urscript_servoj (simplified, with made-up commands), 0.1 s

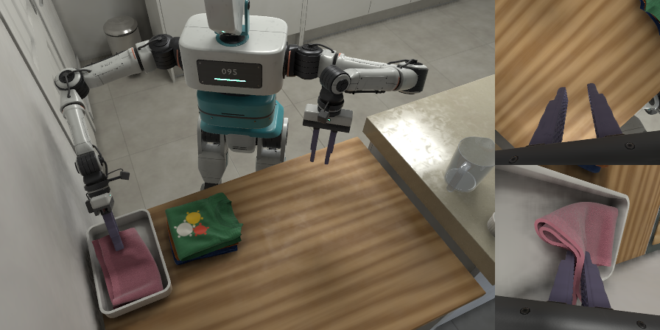R joints 80 61 -94 92 -97 35 -88, 623 -274 885, 58 35 -74, 63 37 68, 10. L joints 104 79 -76 134 -77 100 52, 338 300 1042, 21 -2 -98, -10 -100 0, 31. Torso joints 348. Base. Camera 1117 210 1952, -62 -10 -78, -14 99 -2
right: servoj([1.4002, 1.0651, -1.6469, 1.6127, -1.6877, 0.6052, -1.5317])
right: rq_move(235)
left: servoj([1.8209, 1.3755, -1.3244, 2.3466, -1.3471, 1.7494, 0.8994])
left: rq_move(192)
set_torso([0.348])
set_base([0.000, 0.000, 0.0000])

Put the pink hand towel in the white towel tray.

right: servoj([1.3718, 1.1060, -1.6525, 1.6492, -1.7099, 0.5559, -1.5290])
right: rq_move(243)
left: servoj([1.8212, 1.3750, -1.3243, 2.3470, -1.3472, 1.7498, 0.9003])
left: rq_move(193)
